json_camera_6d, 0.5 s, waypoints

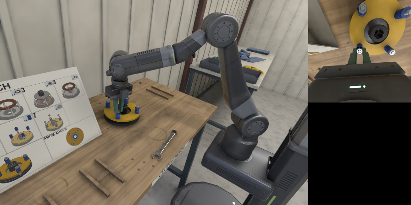R -162 32 812, -14 86 49, 69 -27 67, 16. Base. Camera 536, 13 -86 -49
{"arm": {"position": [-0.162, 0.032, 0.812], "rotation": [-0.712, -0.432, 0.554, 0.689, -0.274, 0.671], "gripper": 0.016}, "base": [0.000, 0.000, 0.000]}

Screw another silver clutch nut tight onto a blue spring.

{"arm": {"position": [-0.163, 0.033, 0.813], "rotation": [-0.156, -0.511, 0.845, 0.979, 0.036, 0.202], "gripper": 0.000}, "base": [0.000, 0.000, 0.000]}
